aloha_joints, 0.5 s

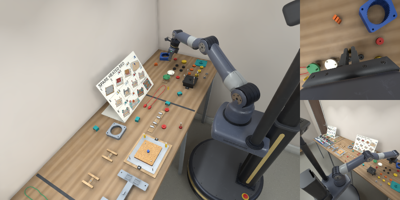R joints 33 71 24 9 72 141, 678 -363 904, 27 1 -96, 6 -100 0, 10. Torso joints 480. Base. Camera 108 883 1753, 39 -60 -70, -87 -49 -6
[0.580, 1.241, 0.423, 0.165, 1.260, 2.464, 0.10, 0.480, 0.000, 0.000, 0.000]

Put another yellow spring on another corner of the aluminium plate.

[0.450, 0.963, 0.907, 0.190, 1.063, 2.381, 0.00, 0.480, 0.000, 0.000, 0.000]
